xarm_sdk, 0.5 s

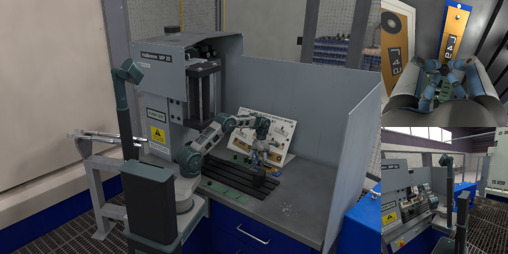R 661 -234 39, -1 0 -100, -69 72 1, 27, tips 0 -23 157, 24 0 157, 0 23 157, -23 0 157. Base. Camera -967 -645 1034, 80 43 -42, 46 -89 -4
arm.set_servo_cartesian([661.0, -234.5, 38.9, 179.6, -0.1, -136.3])
arm.set_gripper_position(145)
arm.move_thumb(0.0, -23.1, 157.4)
arm.move_index(23.5, 0.0, 157.2)
arm.move_middle(0.0, 23.2, 157.3)
arm.move_ring(-23.4, 0.0, 157.3)
base.move(0.0, 0.0, 0.0)

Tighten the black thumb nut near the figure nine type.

arm.set_servo_cartesian([660.8, -234.0, 36.0, 179.6, -0.1, -136.2])
arm.set_gripper_position(108)
arm.move_thumb(0.0, -18.1, 157.4)
arm.move_index(19.5, 0.0, 157.2)
arm.move_middle(0.0, 18.2, 157.3)
arm.move_ring(-18.4, 0.0, 157.3)
